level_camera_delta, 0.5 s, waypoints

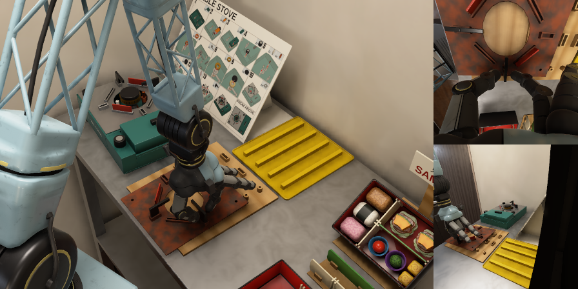R -30 907 763, 10 99 7, 79 -13 61, 20, tips 0 -23 176, 30 120 161, 0 21 178, -30 125 157. Camera 969, 0 68 74, 100 -1 0

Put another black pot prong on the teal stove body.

R500504501501499500493t500505500i500505496m500495500r500499500
